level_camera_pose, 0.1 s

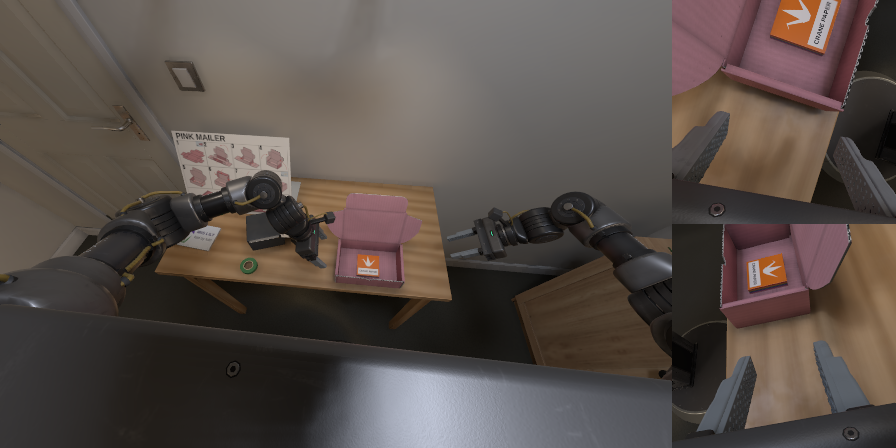R 356 635 329, -75 66 5, 8 0 100, 50. L -42 658 329, 38 93 0, 1 0 -100, 89. Base. Head 6 57. Camera 1558, 0 84 54, 100 0 0
R589659332425566505508500600050 L489665332538593500501500400089 B500500500 E500500

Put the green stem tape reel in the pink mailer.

L472665331537593504511500401089 E499500
